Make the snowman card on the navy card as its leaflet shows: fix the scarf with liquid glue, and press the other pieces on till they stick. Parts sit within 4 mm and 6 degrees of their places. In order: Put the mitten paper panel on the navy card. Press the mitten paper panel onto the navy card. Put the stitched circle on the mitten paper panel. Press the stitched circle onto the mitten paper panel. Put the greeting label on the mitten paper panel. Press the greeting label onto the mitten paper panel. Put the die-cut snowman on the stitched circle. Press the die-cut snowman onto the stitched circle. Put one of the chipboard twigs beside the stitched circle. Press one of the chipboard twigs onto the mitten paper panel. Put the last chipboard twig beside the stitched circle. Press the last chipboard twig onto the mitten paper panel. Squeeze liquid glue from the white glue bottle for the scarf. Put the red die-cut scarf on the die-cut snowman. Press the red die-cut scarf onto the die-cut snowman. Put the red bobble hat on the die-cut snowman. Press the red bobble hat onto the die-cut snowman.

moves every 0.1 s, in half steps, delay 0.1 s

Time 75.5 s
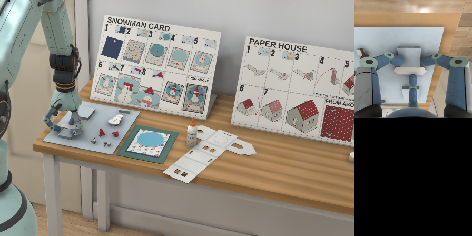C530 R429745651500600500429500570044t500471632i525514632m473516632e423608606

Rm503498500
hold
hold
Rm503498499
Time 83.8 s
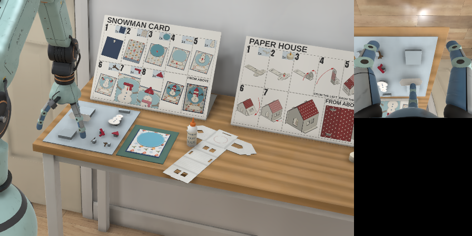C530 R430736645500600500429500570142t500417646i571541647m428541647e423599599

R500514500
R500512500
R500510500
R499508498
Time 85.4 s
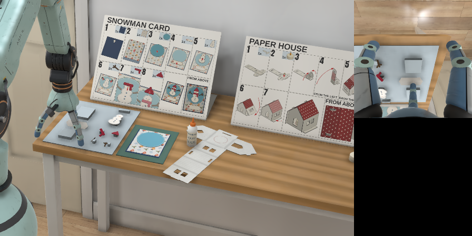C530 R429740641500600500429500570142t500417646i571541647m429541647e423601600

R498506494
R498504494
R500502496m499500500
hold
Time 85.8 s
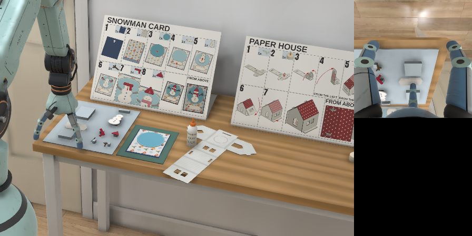C530 R428742640500600500429500570142t500417646i571541647m429541647e423601600

hold
hold
hold
Rm501499500
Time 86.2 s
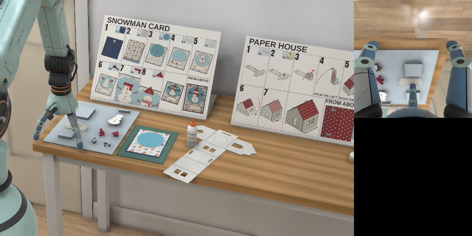C530 R428742639500600500429500570142t500417646i571541647m428541646e423601600

hold
hold
hold
hold
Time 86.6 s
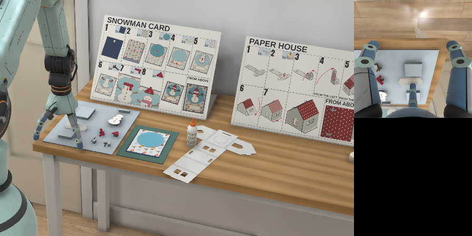C530 R428742639500600500429500570142t500417646i571541647m429540647e423601600

R496500495500502500500
R493500488500504500500m500501500
R494500485
R497500486
R497500486
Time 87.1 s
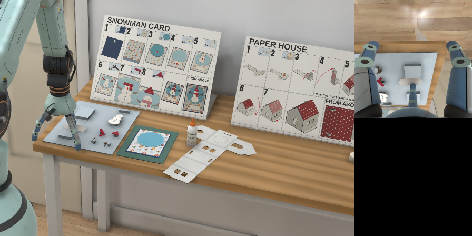C530 R427742637500600500430500572142t500417646i571541647m429541646e423600600

R497498488
R499496492
R499494492
R497494493
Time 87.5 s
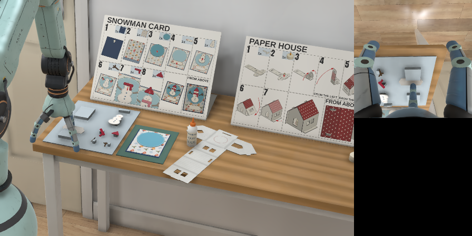C530 R427741635500600500430500572142t500417646i571541647m429542646e423599599

R497494493
R499496492
R499496492
R499496492
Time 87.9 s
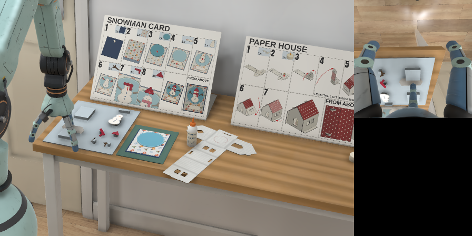C530 R426740633500600500430500572142t500417646i571541647m429542646e422598598

R497498493
R497500493m500499500
R500500494
R499500492
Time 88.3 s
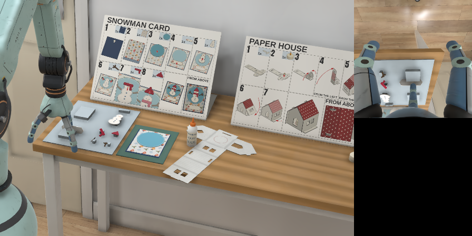C530 R426739631500600500430500572142t500417646i571541647m429542646e422597597

R497500493
R497502493
R499502492
R499502492
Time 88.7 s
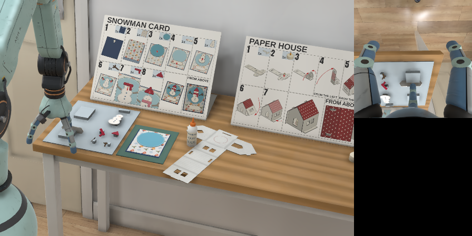C530 R425739630500600500430500571142t500417646i571541647m429541646e422596596

R499502492
R497502493
R498502494
R498500496
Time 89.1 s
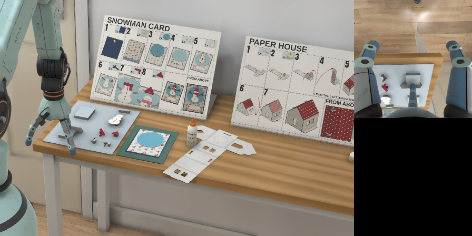C530 R425740628500600500430500572142t500417646i571541647m429541646e422596596

hold
hold
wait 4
R500496500
R500490500
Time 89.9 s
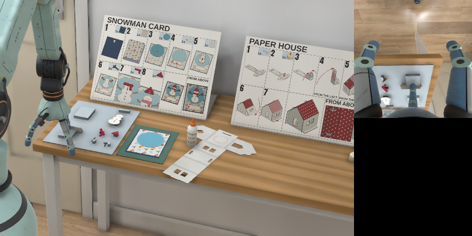C530 R425740627500600500430500572142t500417646i571541647m429541646e422596596

R501488502
R502488506
R505492513
R508496518
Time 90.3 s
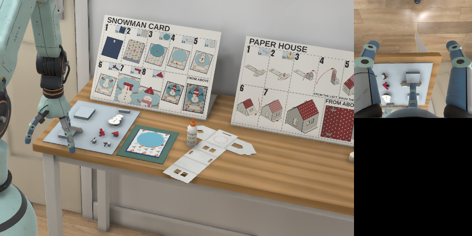C530 R425738628500600500430500571142t500417646i571541647m429541646e422594594

R509498522
R508500525
R507504523
R508510518
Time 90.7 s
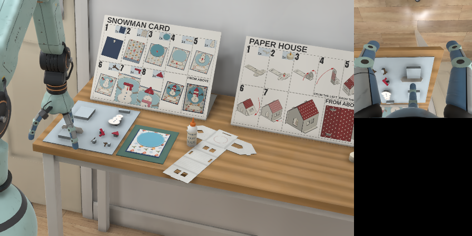C530 R427737633500600500430500572142t500417646i571541647m429541646e422596596

R504514509
R502516504
R500514500
R500510496
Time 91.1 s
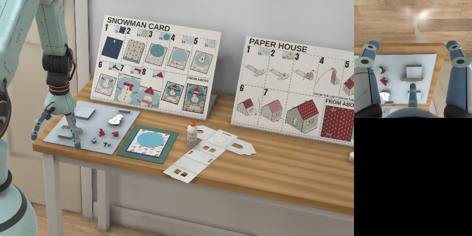C530 R428740635500600500430500572142t500417646i571541647m429541646e423598598

R500506494
R499502492
R497500493
R498500494
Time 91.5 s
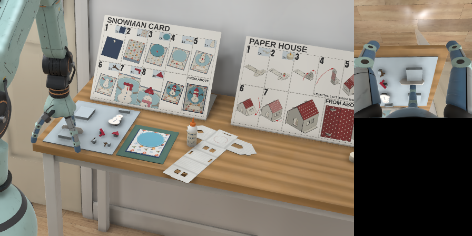C530 R428741634500600500430500572142t500417646i571541647m429541646e423599599

R498500494
R500500494
R500500496
R498500496
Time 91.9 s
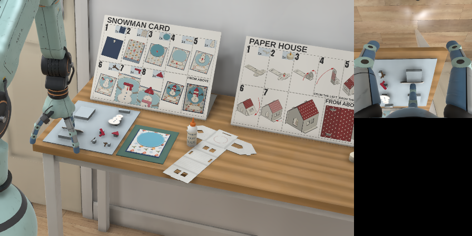C530 R427741633500600500430500572142t500417646i571541647m429541646e423599598

hold
R499500498
hold
hold
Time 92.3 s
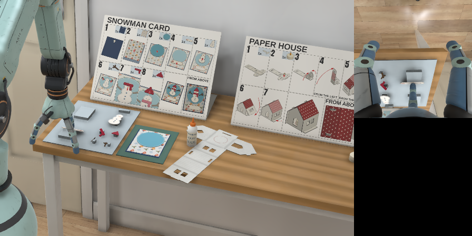C530 R427741632500600500430500572142t500417646i571541647m429541646e423598598

hold
hold
hold
hold
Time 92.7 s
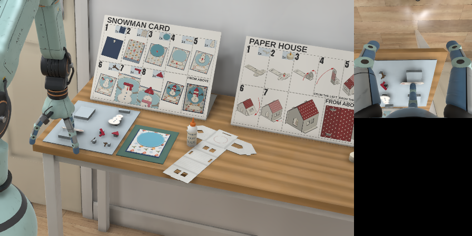C530 R427741632500600500430500572142t500417646i571541647m429541646e423598598

hold
R499502498
R498502496
R498500494
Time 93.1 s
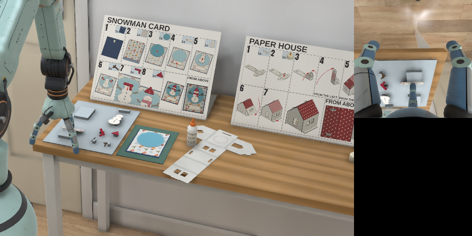C530 R427741632500600500430500572142t500417646i571541647m429541646e423598598

R497500493
R497500493
R494500492
R494500490
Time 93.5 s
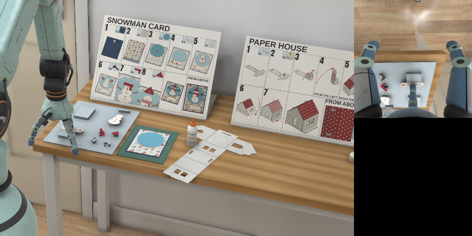C530 R426741631500600500430500572142t500417646i571541647m429541646e423598598

R494500490
R494500490
R496500491
R497500493
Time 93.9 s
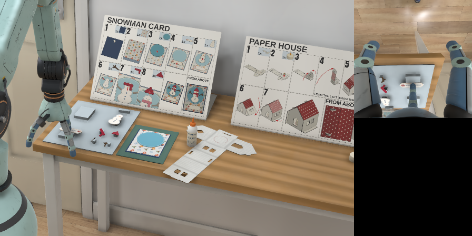C530 R425741628500600500430500572142t500417646i571541647m429541646e422597597

hold
R499500498
hold
hold
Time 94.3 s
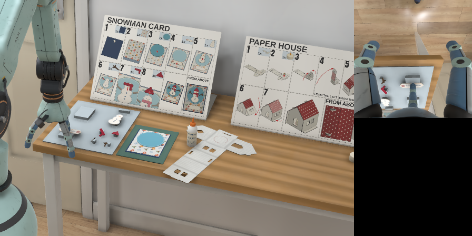C530 R425741627500600500430500572142t500417646i571541647m429541646e422597597

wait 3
R499498503
hold
R502500504
R504500505
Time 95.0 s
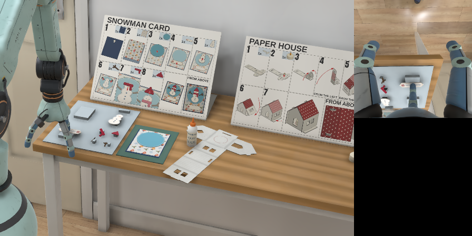C530 R424741628500600500430500572142t500417646i571541647m429541646e422597597

R503502503
hold
R498502496
R496502495
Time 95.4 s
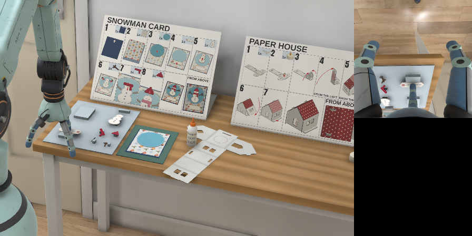C530 R425741628500600500430500572142t500417646i571541647m429541646e422597597

R495500493
R494500492
R495500493
R495500493
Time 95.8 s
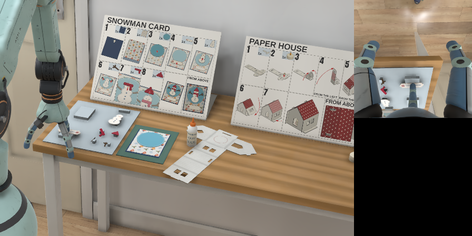C530 R424742627500600500430500572142t500417646i571541647m428541646e422597597

hold
Rm501500501
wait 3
R500496500
R500490500t500506500i495497500m506497500
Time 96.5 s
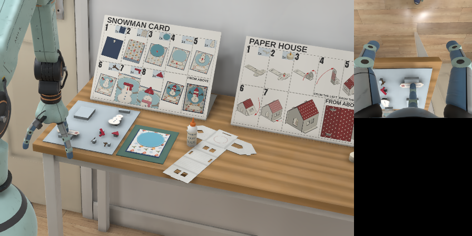C530 R423741626500600500430500572142t500417646i571541647m429541647e421597597

R500484500t500513500i489494500m511494500
R500480500t500512500
R501482502t500510500i491495499m508495499
R502488504t500506500i491494499m509495499
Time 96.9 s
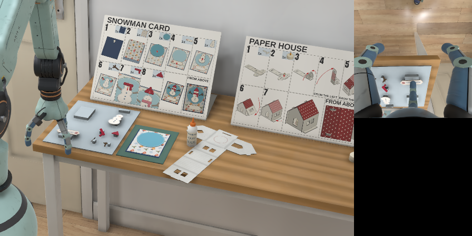C530 R423738626500600500430500571126t500429647i562536647m439536647e421594594

R504492509t500505500i490494500m509495500
R505496511t500505500i489494500m510494500
R503498514t500506500i489494500m511494500
R503498514t500507500i489494500m510494500
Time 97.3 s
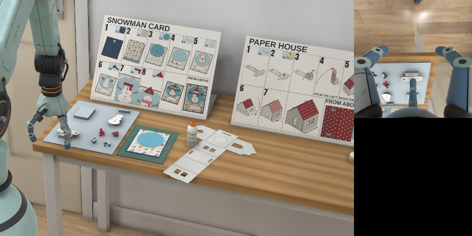C530 R424736628500600500430500571105t500436647i551529646m449530647e421593594

R503498514500498500500t500508500i489494498m510494499
R505498511t500509500i490494494m510494495
R505500511t500509500i490494490m510494491
R503500514t500509500i489493488m512493487
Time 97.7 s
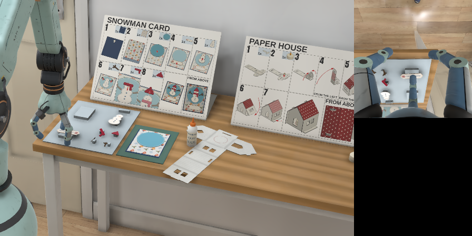C530 R425736630500600500429500571078t500446647i537522644m462522645e421594594

R503500514t500511495i490494492m510494491
R503500514500498500500t500512492i496498496m508495495
R503500514t500512489i497499499m503498499
R503500512t500513490i497498499m503498499
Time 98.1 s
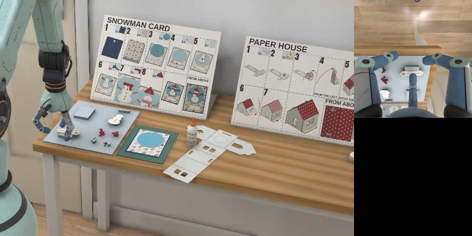C530 R426736633500600500429500570050t500460642i525515633m475515633e421595595

R505500511t500510494i497498500
R505500513500498500500t500504500i498499499m502499499
R503500514t500496503i496498498m505497498
R503500514t500497500i499500500m501500500
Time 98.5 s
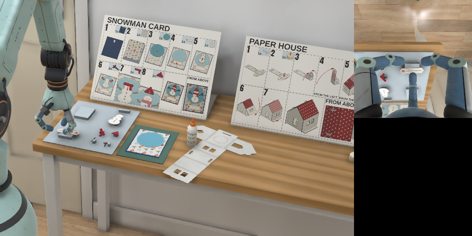C530 R427736636500600500428500570038t500472634i523513633m477513632e422596596

R503500514502498499500t500501498i500500501m499501501
R505500511t500503497
R505500511t500504498
R503500514t500503499
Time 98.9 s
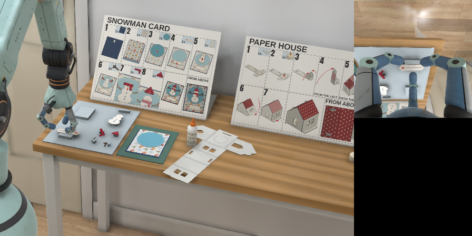C530 R428736639500600500428500569037t500471633i522513633m478513633e422597597

R503500514500498500500
R503500514
R505500513
R505500511
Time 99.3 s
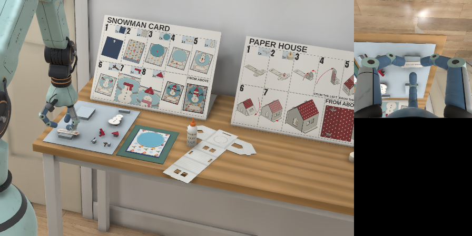C530 R429736642500600500427500568036t500474632i522513633m477513633e422598598

R503502512500498500500
R503502514
R503502514
R503502512
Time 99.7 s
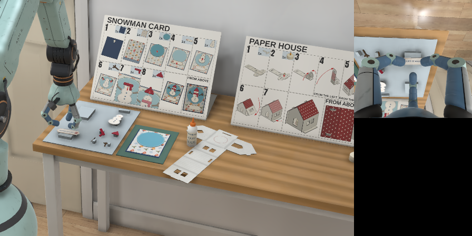C530 R429736645500600500426500568036t500474632i522513633m477513633e422599599

R503502512
R505504511500498500500
R503508507
R502510504
